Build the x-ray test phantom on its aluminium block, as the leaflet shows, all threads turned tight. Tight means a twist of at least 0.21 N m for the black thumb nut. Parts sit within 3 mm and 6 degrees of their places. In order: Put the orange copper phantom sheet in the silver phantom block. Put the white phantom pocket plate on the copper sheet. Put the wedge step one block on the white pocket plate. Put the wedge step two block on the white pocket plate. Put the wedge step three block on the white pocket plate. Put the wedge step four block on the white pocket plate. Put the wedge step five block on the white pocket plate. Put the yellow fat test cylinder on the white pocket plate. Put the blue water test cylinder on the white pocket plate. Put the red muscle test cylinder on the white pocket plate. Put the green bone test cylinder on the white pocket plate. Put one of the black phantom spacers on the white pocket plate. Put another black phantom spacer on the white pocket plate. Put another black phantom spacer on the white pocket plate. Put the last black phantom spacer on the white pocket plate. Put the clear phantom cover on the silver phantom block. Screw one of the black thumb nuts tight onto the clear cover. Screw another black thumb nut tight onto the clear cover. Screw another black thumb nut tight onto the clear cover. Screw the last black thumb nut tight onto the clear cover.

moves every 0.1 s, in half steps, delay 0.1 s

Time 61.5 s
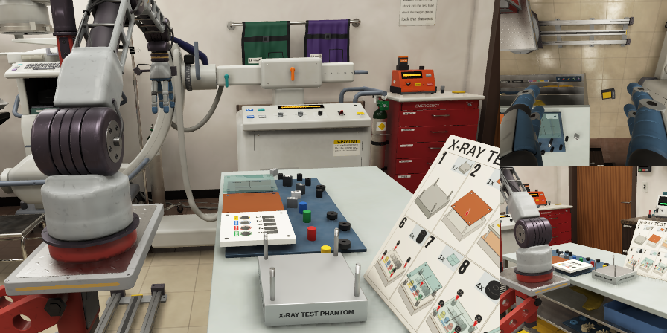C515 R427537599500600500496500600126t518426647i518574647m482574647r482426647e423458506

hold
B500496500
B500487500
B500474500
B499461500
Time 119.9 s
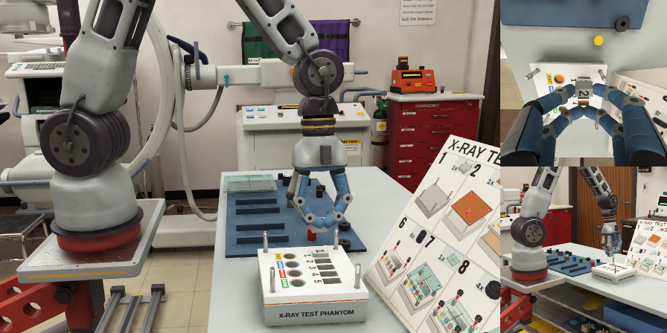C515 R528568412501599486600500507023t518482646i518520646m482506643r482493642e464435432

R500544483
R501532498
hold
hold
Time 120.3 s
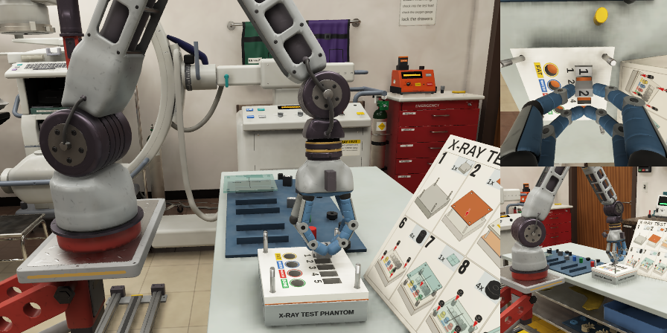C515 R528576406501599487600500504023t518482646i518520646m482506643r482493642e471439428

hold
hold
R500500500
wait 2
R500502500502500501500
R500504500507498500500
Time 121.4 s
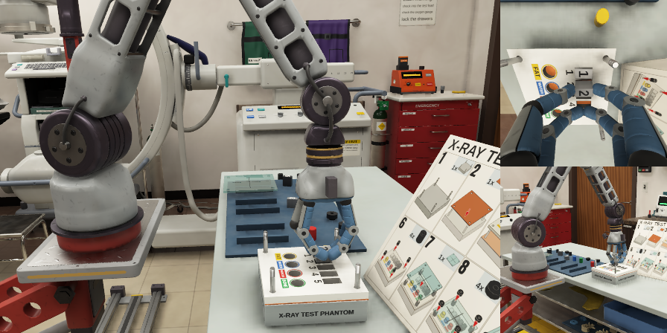C515 R528578406501599490600500505023t518482646i518520646m482506643r482493642e472440426

R500510500
R500510503
R501508506
hold
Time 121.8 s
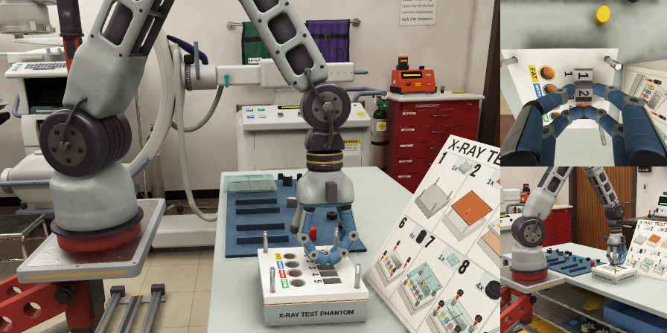C515 R528580406501599490600500505023t518482646i518520646m482506643r482493642e474441426

hold
hold
R500504500t500506498i500490497m500498499r500502499
Rt500501500i500499500m500499500r500501500
R500504500t500499500i500501500m500501500r500499500
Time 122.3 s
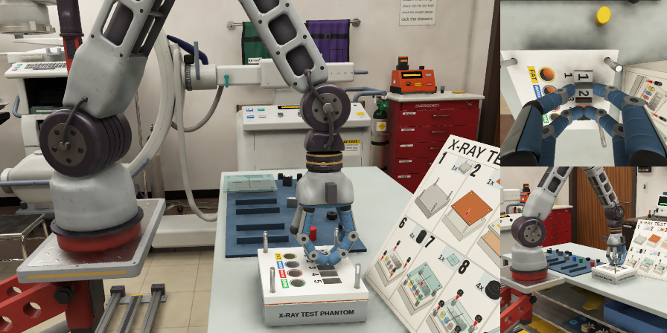C515 R528581406501599490600500505023t518481647i518520646m482506643r482493642e474441426

hold
Rt500499500i500501500m500501500r500499500
Rt500499500i500501500m500502500r500498500
Rt500495500i500504500m500505500r500495500
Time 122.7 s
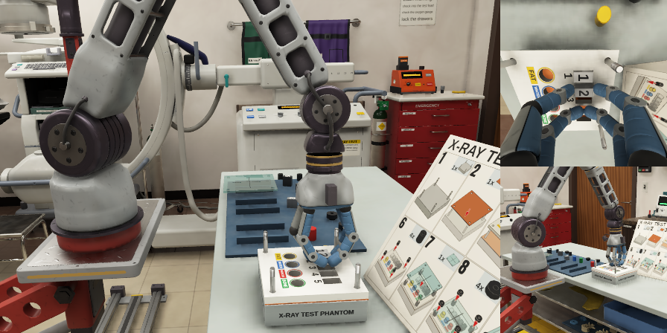C515 R528581406501599490600500505026t518480647i518522647m482508643r482492643e474441426

Rt500491499i500508499m500514502r500487502
Rt500491500i500509500m500515503r500486503
Rt500496500i500505500m500512503r500488503
R500486500t500501500i500500501m500507502r500493502
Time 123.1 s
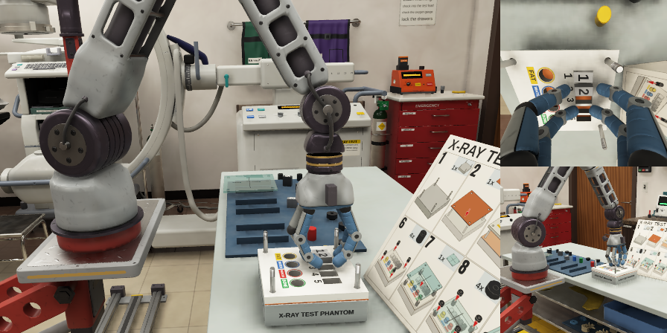C515 R528581406501599490600500505041t518472646i518529646m482519645r482482644e474441426

R500456500t500501500m500504501r500496501
R500434507500494500500i500499500
R502432521500484500500t500504499i500494498m500495499r500505499
R505448544500464500500t500501500i500498499m500501500r500499500
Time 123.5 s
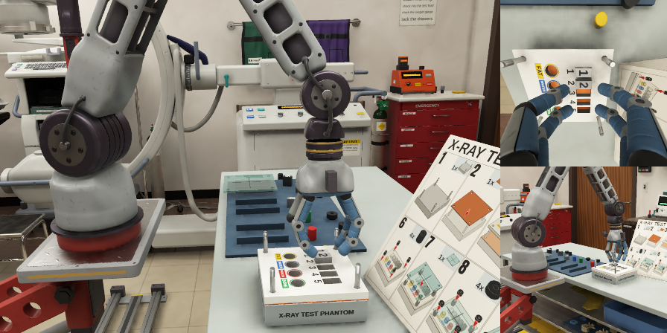C515 R528574406501599490600500507041t518472646i518529647m482526646r482475646e469438427

R508472576500436500500t500501500i500497500m500498500r500501500
R509494602500414500500i500500501m500503501r500497501
R509508616500406500500
R506514619500404500500m500502500
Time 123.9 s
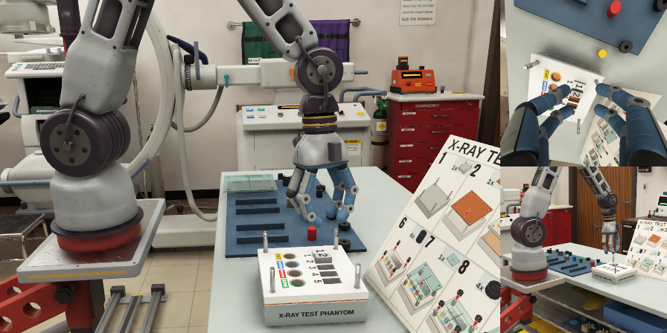C515 R530567421505599491589500546036t518473646i518526646m482524646r482475646e463435434

R507518622500404500500
R505518621501404498500
R502518621501404498500
R500518622501404498500
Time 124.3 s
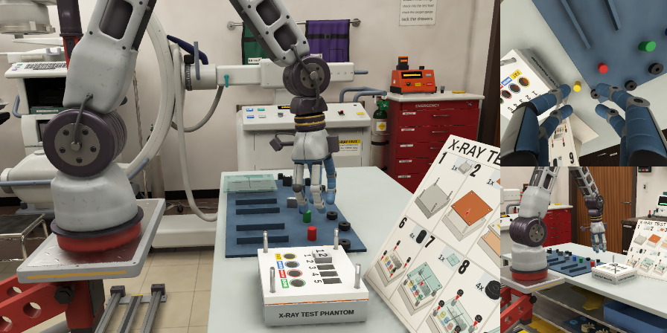C515 R531570445510599495540500592037t518473646i518526647m482526647r482474647e464435443

R498518623501404498500
R497518622501404498500
R494518622502404501500
R492518621502404501500
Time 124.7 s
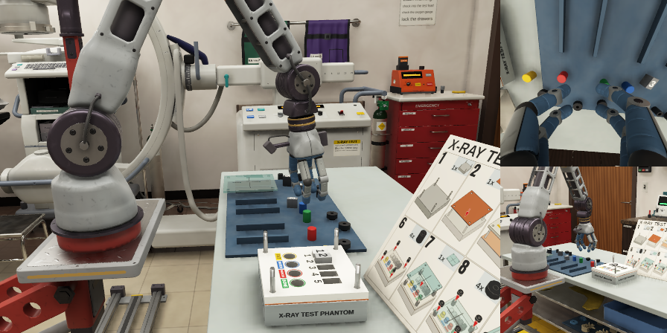C515 R531574471511599503473501596037t518473646i518526647m482526646r482474647e467437453

R491518620503404500500
R490518614501406498500
R488520603501414498500
R489520586503428500500
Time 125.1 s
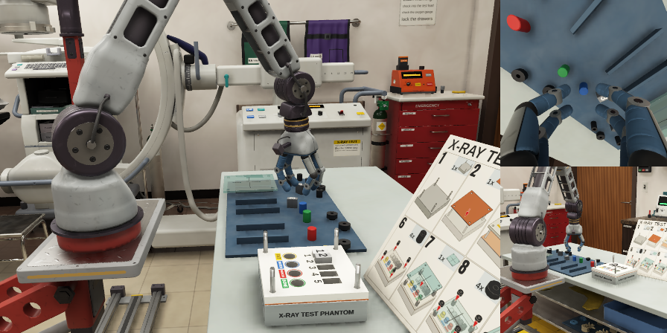C515 R529577493507599509424500565037t518473646i518526647m482526646r482474647e471442464

R491518563503446500500
R496514539502466501500
R497510518500484500500
hold
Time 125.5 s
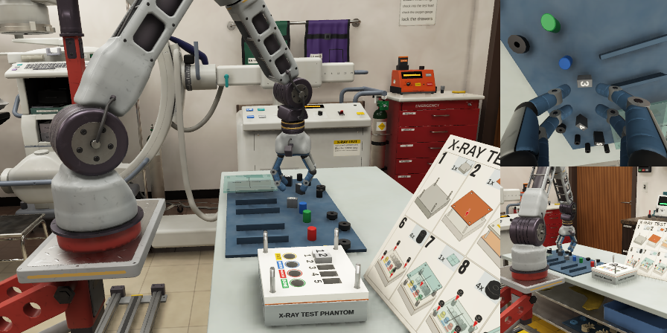C515 R527581509503599512402500521037t518473646i518526647m482526646r482474647e474446471

hold
hold
hold
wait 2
R500516500500504500500
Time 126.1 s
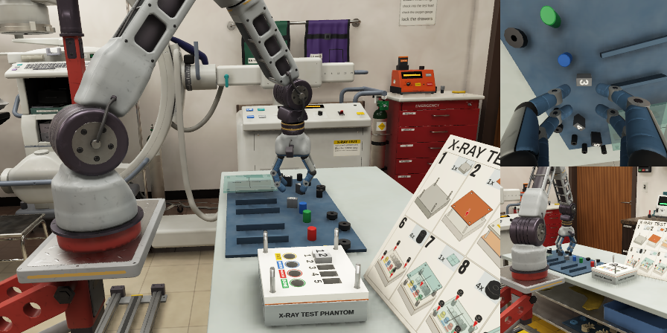C515 R527582510503599512402500519037t518473646i518526647m482526646r482474647e474446472

R497530500502506501500
R497534500
R500526500
R500518500
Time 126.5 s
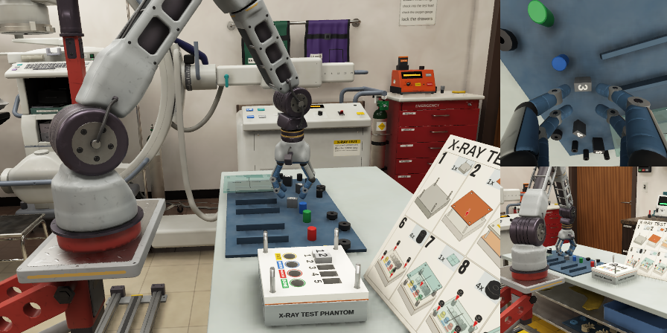C515 R527587510502599513402499522037t518473646i518526647m482526646r482474647e477448473

R500512500t500501500i500498500m500498500r500502500
R500508500t500504500i500495500m500495500r500506500
Rt500508500i500491500m500492500r500509500
R500502500t500510500i500489500m500490500r500511500
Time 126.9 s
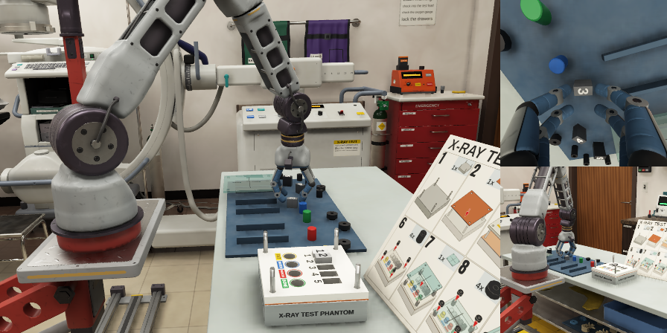C515 R527590510502599513402499522031t518476646i518523647m482523647r482477647e478450474

Rt500510500i500495500m500490500r500506500
Rt500498500i500500499m500495500r500506500
Rt500502499i500495498m500499499r500502499
Rt500507497i500488496m500495497r500508497
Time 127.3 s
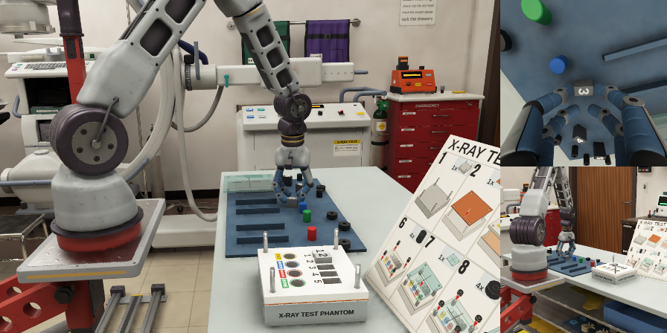C515 R527590510502599513402500522026t518479647i518521647m482514647r482486647e478450474

Rt500513496i500482494m500489495r500513494
Rt500514495i500480493m500486495r500514494
Rt500514495m500490496
Rm500493497r500507497
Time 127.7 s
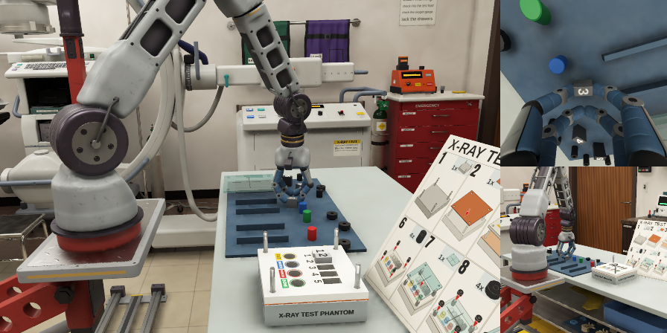C515 R527590510502599513402500522022t518481647i518519647m482507643r482495643e478450474

R500498500
R500476500500502500500
R502450494498506499500
R505438466498528499500
R510446430497554500500
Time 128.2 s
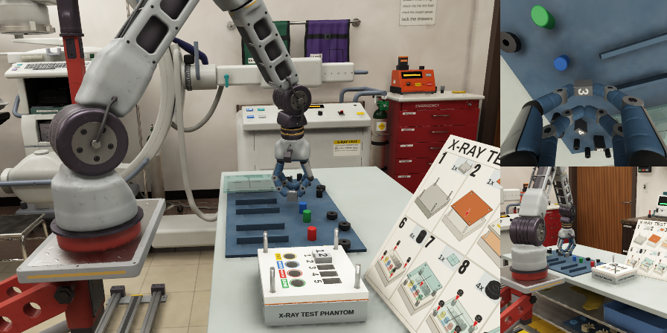C515 R527583509503599512403500525022t518481647i518519647m482507643r482495643e476447473

R513460398498576503500
R515472382498590503500
R514478374495598504500
R512480370495598504500
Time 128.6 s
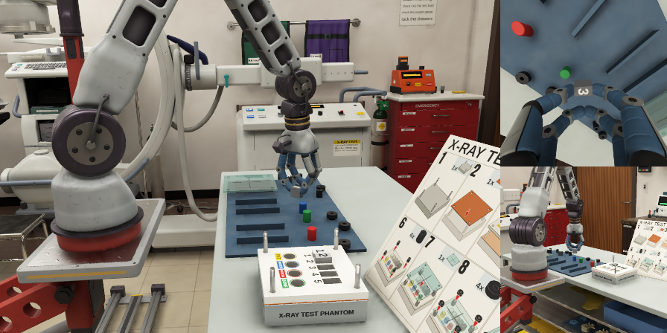C515 R530575488507599508431499573022t518481647i518519647m482507643r482495643e470441461

R512480367496598505500
R508480364498598503500
R506480365498600503500
R503482365499600504500
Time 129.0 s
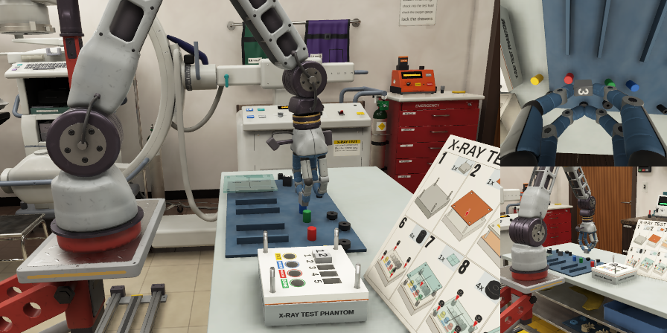C515 R532571460507600501494500600022t518481647i518519647m482507643r482495643e467437450

R501482364501598506500
R500482366501598506500
R496484368500600503500
R493490368500600503500
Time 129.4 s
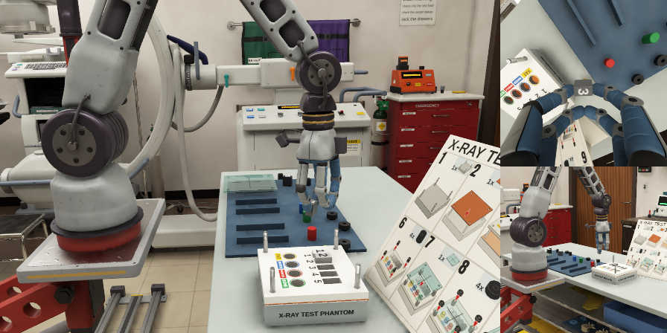C515 R531568433503600498561500580022t518481647i518519647m482507643r482495643e465435439

R490494368503598502500
R490500373503596502500
R490516396502582501500
R493534425502560501500
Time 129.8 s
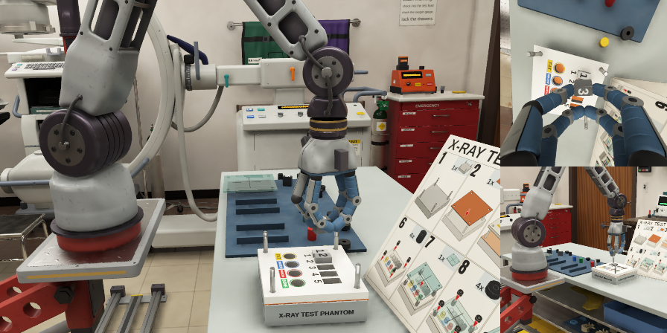C515 R529567406501600500597500523022t518481647i518519647m482507643r482495643e465436427

R495550459500534500500
R497550483
R501536498
R502516501
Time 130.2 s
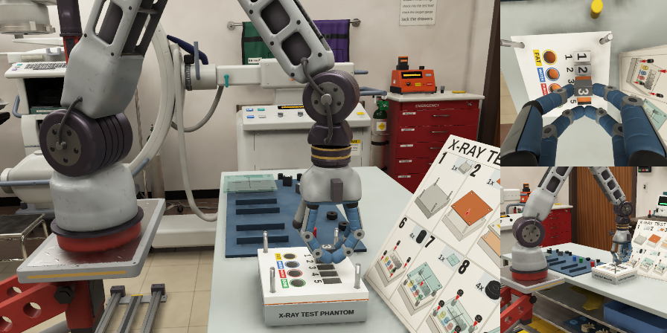C515 R528576399500600500600500501022t518481647i518519647m482507643r482495643e470440421

R502504501500500500500
hold
R500500500
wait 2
R499500502
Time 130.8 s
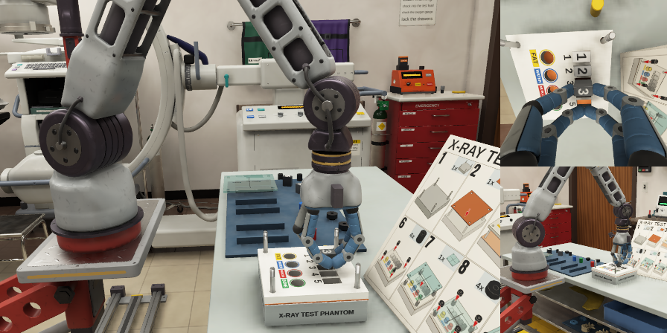C515 R528577399500600500600500501022t518481647i518519647m482507643r482495643e472441420

R500500503500498500500
R500502503
R500506500
R500510497
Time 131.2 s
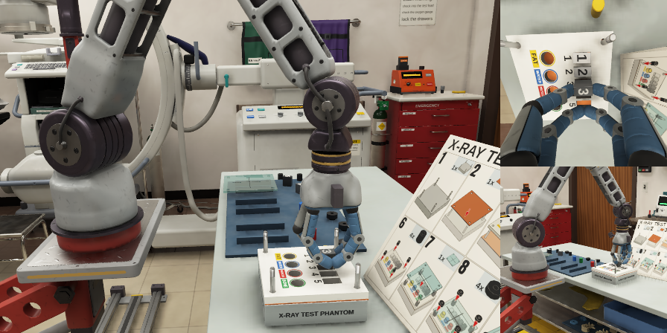C515 R528578399500600500600500502022t518481647i518519647m482507643r482495643e472441420

R500512497
R500512500
R499510504
R499506504
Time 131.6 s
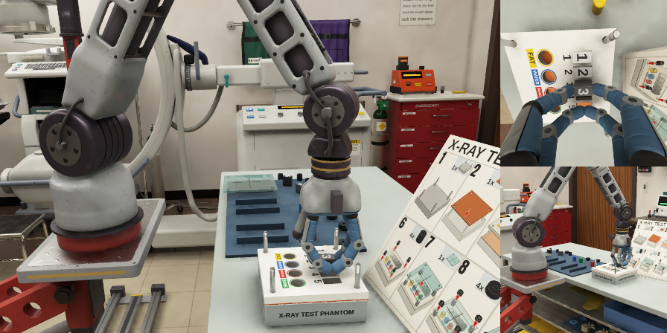C515 R528580399500600500600500502022t518481647i518519647m482507643r482495643e474442420

R500502503
hold
hold
R500504500
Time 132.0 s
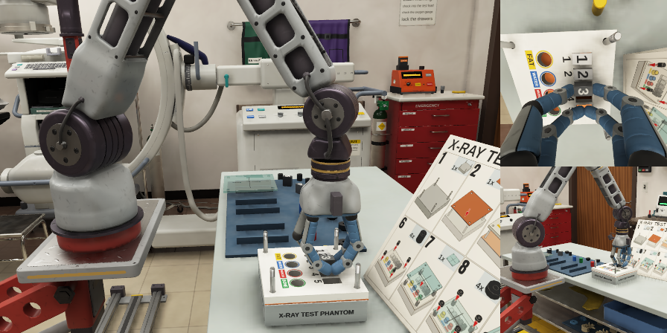C515 R528581400500600500600500502022t518481647i518519647m482507643r482495643e474442420

R500506500t500511497i500486496m500495498r500505498
R500506500t500504499i500495499m500498499r500502499
R500504500t500499500i500500499m500501500r500499500
Ri500500499
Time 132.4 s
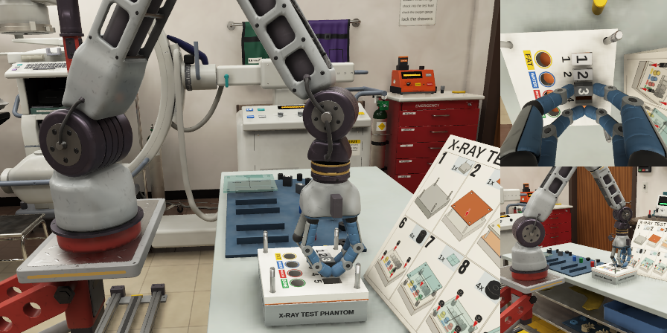C515 R528582400500600500600500502024t518480647i518520647m482507643r482494643e475443420

Rt500499500i500501500m500501500r500499500
Rt500499500m500501500r500499500
Rt500497500i500502500m500503500r500497500
Rt500493499i500506499m500510501r500490501
Rt500491499i500509499m500514502r500484502
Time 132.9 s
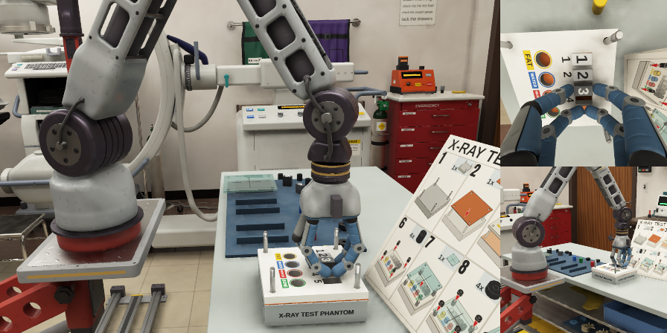C515 R528582400500600500600500502027t518478647i518522647m482509644r482492644e475443419

Rt500495500i500506500m500513503r500485503
Rt500499500i500501500m500509502r500490502
R500482500t500503500i500498500r500495501
R500454500i500498500r500497500
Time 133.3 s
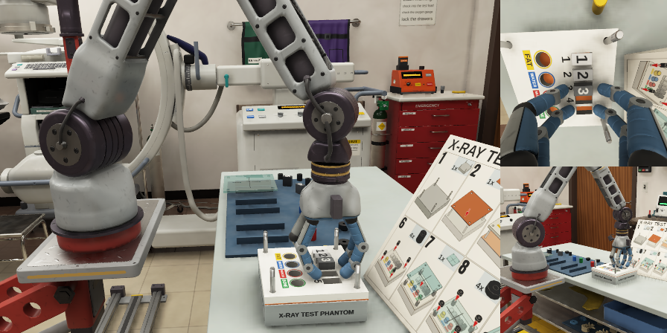C515 R528582400500600500600500502042t518471647i518529646m482524646r482476646e475443419

R500432510498502499500m500502500
R499430524498504499500m500501500r500499500
R500448557497512500500
R503472594494522501500
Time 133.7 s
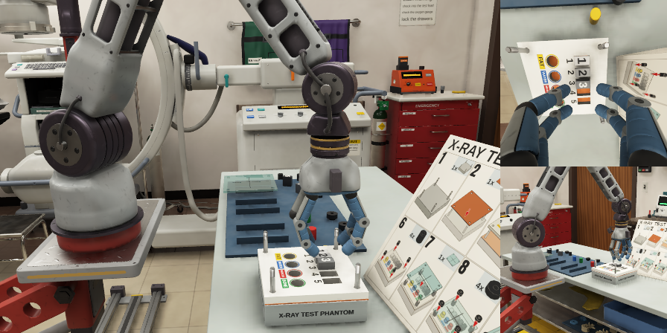C515 R528572401501600499600499501037t518473646i518527646m482526647r482474646e467438423

R503492624492528501500
R502500636490530503500
R504510640490532503500
R504514640492532501500
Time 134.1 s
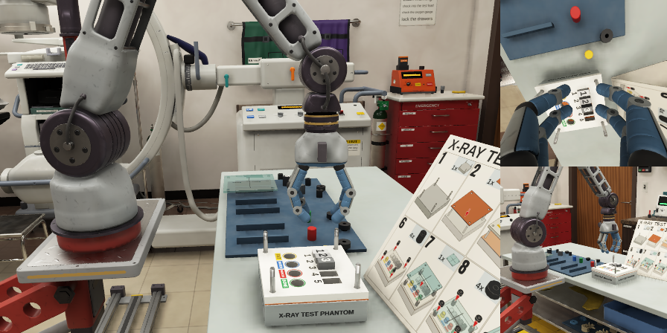C515 R529567424499600493599500483037t518473646i518527646m482526647r482474646e464435435

R504516640492532501500
R504516640493534502500
R506518639494534505500
R506516639494532505500
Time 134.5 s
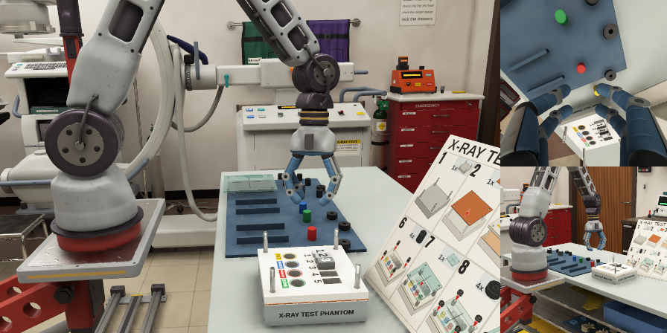C515 R530570453496599487592499462037t518473646i518527646m482526647r482474646e469438449

R505518641494532505500
R504518640494532505500
R505518641494532505500
R506516639494532505500
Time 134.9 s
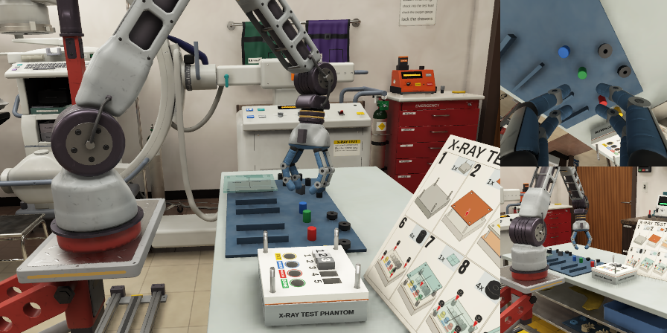C515 R531573481488598483581499442037t518473646i518527646m482526647r482474646e476445465

R506516639494532508500
R506518639494532508500
R507518632495530506500
R505518621496526505500
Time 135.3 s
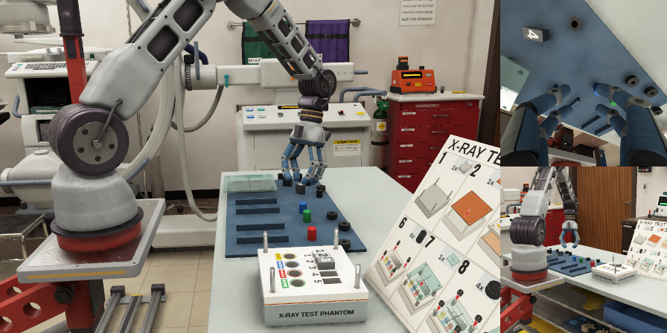C515 R532577510480596481566499425037t518473646i518527646m482526647r482474646e483457481

R504518595498522506500
R503518570499516504500
R504514538500510503500
R501508518
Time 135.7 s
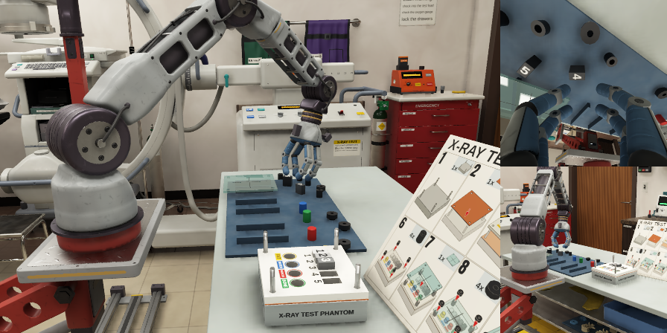C515 R533580529473595482554499416037t518473646i518527646m482526647r482474646e487469493

hold
hold
hold
hold
hold
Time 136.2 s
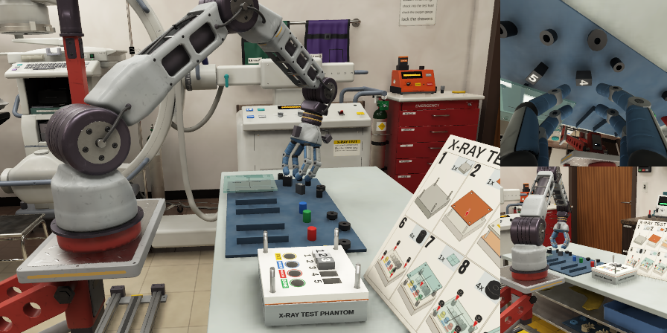C515 R533581533472595483552500414037t518473646i518527646m482526647r482474646e488470494

R501514498500504500500
R502526497500506500500
R502532497
R501524498
R500518500
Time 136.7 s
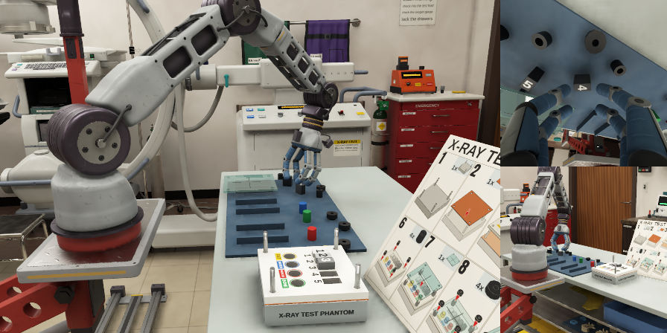C515 R533585532472595484549500413037t518473646i518527646m482526647r482474646e489472494

R500510500t500501500i500499500m500498500r500501500
R500508500t500505500i500495500m500495500r500505500
Rt500508500i500492500m500492500r500508500
Rt500510500i500490500m500490500r500510500
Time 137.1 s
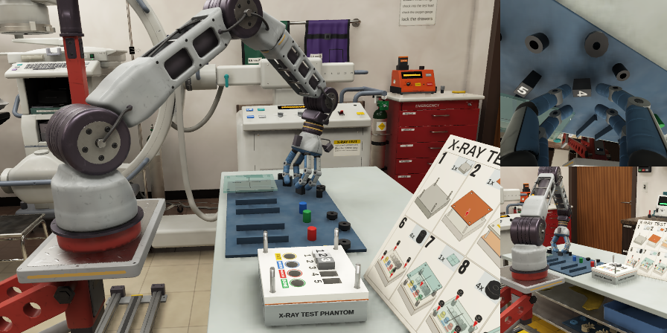C515 R533588532472595484549500413034t518475646i518525646m482524647r482475646e490474495

Rt500508500i500492500
Rt500502498i500495498m500496498r500503498
R500502500t500506496i500488495m500493496r500507496
Rt500510495i500483493m500489494r500511495
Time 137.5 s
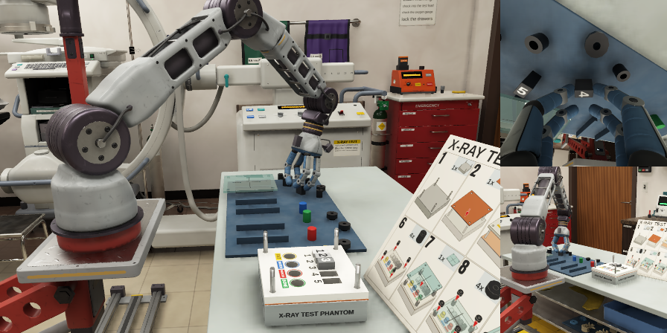C515 R533588532472595484549500413024t518480647i518521647m482515646r482484646e490474495

Ri500485494m500491496
R500488490500498500500t500512497i500485495m500493498r500507498
R497466473500494500500t500512496
R498452439500486500500
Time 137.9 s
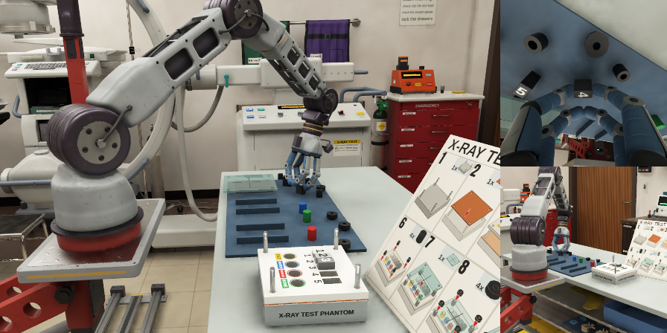C515 R533588532472595483550500413023t518480646i518519646m482506642r482493642e490473494

R496454398501478498500
R496464368501472498500
R492470357501468498500
R493474355500466500500
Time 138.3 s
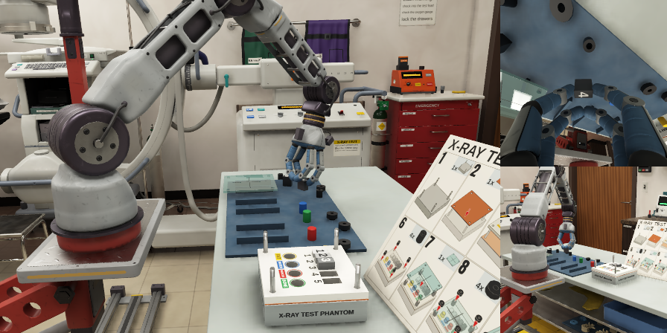C515 R532579513475595481561500421023t518481646i518520646m482506642r482493642e486461484

R494474354500466500500
R496476355500466500500
R494476354500466500500
R493476355501466498500
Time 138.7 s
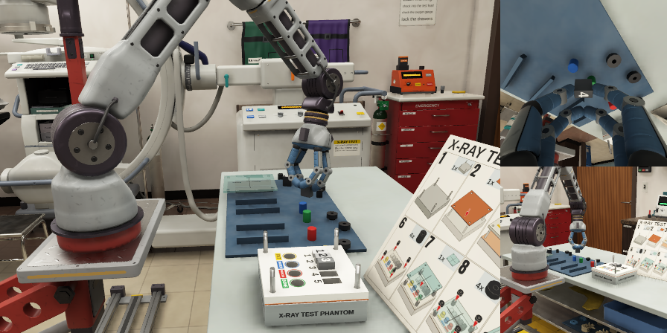C515 R531574483481595477578501438023t518481646i518520646m482506642r482493642e481449468

R494476356500466497500
R496476355498466499500
R496478355500466500500
R496478355500466500500
